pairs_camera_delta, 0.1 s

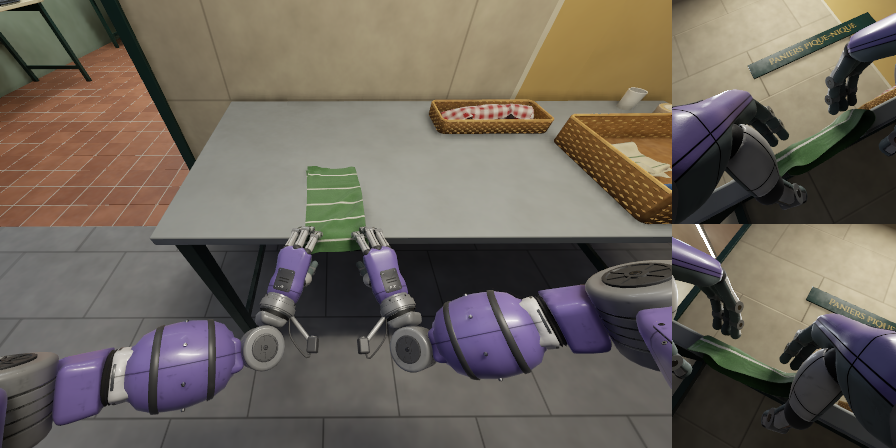R 52 60 577, -30 -28 91, -10 -94 -32, 60, tips 15 10 124, 21 84 125, 4 85 125, -12 85 121. L -47 59 577, 29 -28 92, -9 94 32, 59, tips 15 -9 125, 21 -84 126, 4 -84 125, -13 -85 122. Base. Head 0 49. Camera 465, 0 -66 -75

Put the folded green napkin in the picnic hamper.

R: position x=+0 y=-9 z=+8 grip=+1 thumb thumb_x=+0 thumb_y=-1 thumb_z=+0 index index_x=+0 index_y=+0 index_z=+0 middle middle_x=+0 middle_y=+0 middle_z=+0 ring ring_x=+0 ring_y=+0 ring_z=+0 | L: position x=+0 y=-9 z=+8 grip=+1 thumb thumb_x=+0 thumb_y=+0 thumb_z=+0 index index_x=+0 index_y=+0 index_z=+0 ring ring_x=+0 ring_y=+1 ring_z=-1
